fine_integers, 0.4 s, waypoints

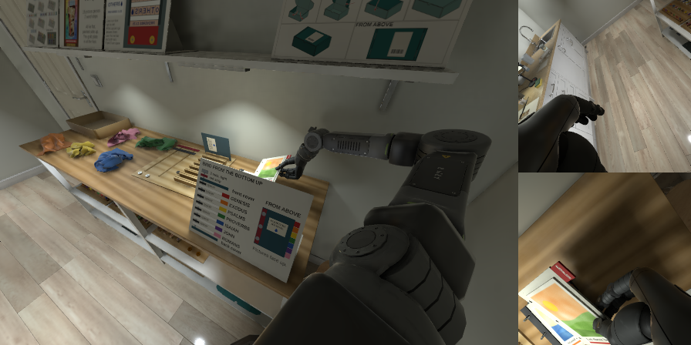R 422 -527 166, 78 42 -47, -33 -35 -87, 0, tips 15 39 124, 24 55 125, 6 54 126, -10 43 56, -22 42 51. L 276 380 344, 0 0 -100, -87 -50 0, 96, tips 15 12 123, 21 -106 124, 4 -106 125, -13 -107 122, -28 -104 102. Base. Head -43 39. Camera 53 -60 622, 57 -53 -62, -68 -73 0
42246,-52651,16628,-19195,9561,-7429,17,1525,3922,12435,2407,5461,12506,556,5418,12589,-993,4272,5591,-2194,4200,5059,27554,38014,34395,-27188,15684,-13,9600,1507,1202,12308,2108,-10566,12424,399,-10619,12530,-1252,-10690,12154,-2813,-10437,10222,0,0,0,-7532,6726

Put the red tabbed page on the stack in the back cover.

47936,-48244,12770,-17465,10792,-5988,0,1726,5954,11567,2176,4478,12109,520,4496,12163,-1005,4295,5586,-2158,4201,5049,27575,38068,34376,-27184,15678,-19,9600,1507,1201,12308,2108,-10565,12424,399,-10619,12530,-1252,-10690,12154,-2813,-10437,10222,-9,-4,1,-7506,6718
